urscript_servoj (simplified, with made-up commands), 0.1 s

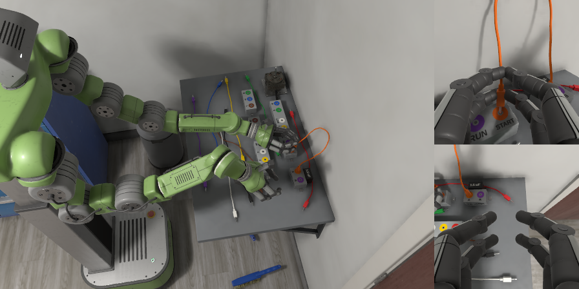R joints 2 0 84 36 32 -99 119, 689 -211 195, 61 1 -79, 1 -100 0, 24, tips 18 -20 147, 18 20 147, -18 20 147, -18 -20 147. L joints -9 32 12 43 75 -22 26, 831 5 83, 88 -44 -17, -44 -90 4, 0, tips 18 2 145, 18 -7 146, -18 -19 146, -18 3 146. Torso joints 684. Base. Camera 497 -738 1246, 3 56 -82, 99 -14 -6
right: servoj([0.0334, -0.0002, 1.4716, 0.6315, 0.5601, -1.7336, 2.0693])
right: rq_move(206)
right: set_thumb([0.018, -0.020, 0.147])
right: set_index([0.018, 0.020, 0.147])
right: set_middle([-0.018, 0.020, 0.147])
right: set_ring([-0.018, -0.020, 0.147])
left: servoj([-0.1529, 0.5557, 0.2028, 0.7550, 1.3141, -0.3801, 0.4527])
left: rq_move(255)
left: set_thumb([0.018, 0.002, 0.145])
left: set_index([0.018, -0.007, 0.146])
left: set_middle([-0.018, -0.019, 0.146])
left: set_ring([-0.018, 0.003, 0.146])
set_torso([0.684])
set_base([0.000, 0.000, 0.0000])

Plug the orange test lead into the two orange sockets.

right: servoj([0.0331, 0.0021, 1.4697, 0.6301, 0.5596, -1.7328, 2.0691])
right: rq_move(205)
right: set_ring([-0.018, -0.020, 0.146])
left: servoj([-0.1538, 0.5644, 0.1839, 0.7565, 1.3332, -0.3761, 0.4296])
left: rq_move(254)
left: set_thumb([0.018, -0.019, 0.132])
left: set_index([0.018, 0.024, 0.125])
left: set_middle([-0.018, 0.014, 0.129])
left: set_ring([-0.018, -0.029, 0.124])
set_base([0.000, 0.000, -0.0001])
